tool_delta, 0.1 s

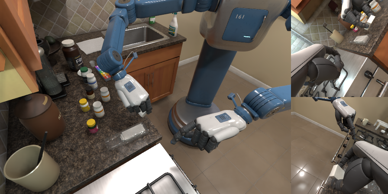R 5 553 483, 24 96 14, 57 -2 -82, 23, tips 21 36 176, 21 96 178, 9 64 89, -15 61 79, -31 60 72. L 209 546 276, -26 93 -26, 95 30 10, 0, tips 47 -111 134, 41 -156 172, 8 -57 91, -14 -53 83, -31 -53 77. Camera 642, 1 70 71, 100 -2 0

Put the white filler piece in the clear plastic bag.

R504541515499504506485t502520495i503480495m500500500r500501500l501500500 L508502515503500509500t500500500i500500500m500501501r500500500l500500501
